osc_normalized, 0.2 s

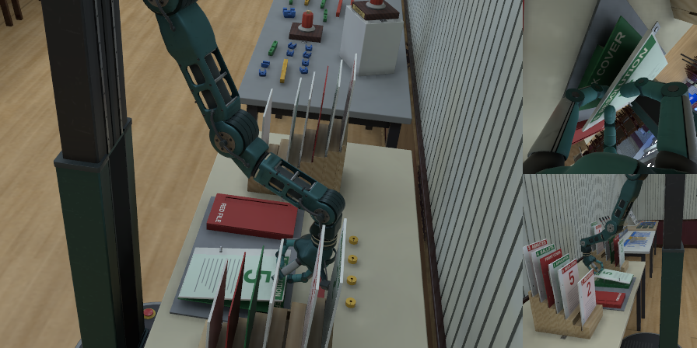R 369 -115 809, -62 0 -78, -78 -1 62, 20, tips 0 -4 147, 22 13 136, -22 13 135. Base. Camera 445 -1264 1900, -10 82 -57, 99 16 6

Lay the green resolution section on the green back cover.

[0.002, -0.001, -0.069, 0.007, -0.018, 0.000, 0.71, 0.000, 0.000, 0.000, 0.000, 0.000, 0.000, 0.000, 0.000, 0.000, 0.000, 0.000, 0.000]
